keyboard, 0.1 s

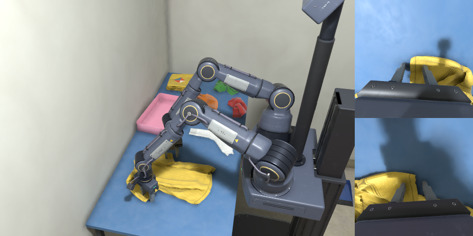R -66 1141 1186, 0 100 0, 99 0 13, 45. L -170 1142 927, 0 100 0, -72 0 69, 46. Base. Camera 1159, -2 60 80, 100 3 0

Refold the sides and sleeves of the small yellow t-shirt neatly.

R> f2 L> f2 s1
